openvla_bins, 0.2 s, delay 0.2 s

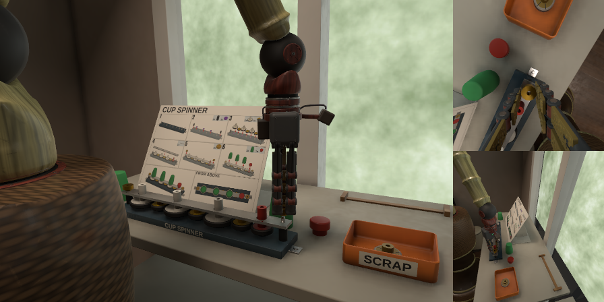R 112 99 647, 4 98 21, -6 21 -98, 27. Camera 338, -4 -98 -21

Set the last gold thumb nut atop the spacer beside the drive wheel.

128 131 129 128 128 128 38
